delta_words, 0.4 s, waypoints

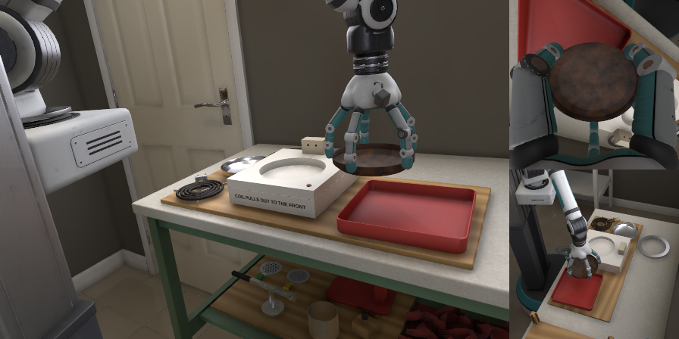R 200 214 676, 0 100 1, -49 -1 87, 144, tips 0 -80 148, 74 -24 147, 47 64 147, -48 66 147, -78 -26 147. Base. Camera 1211, -4 31 95, 99 12 0

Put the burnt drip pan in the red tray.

R right 49 down 35 near 45 tipnear 1 ccw 1 close 15t500514502i480507502m484483502r513479503l524510503 B500500500
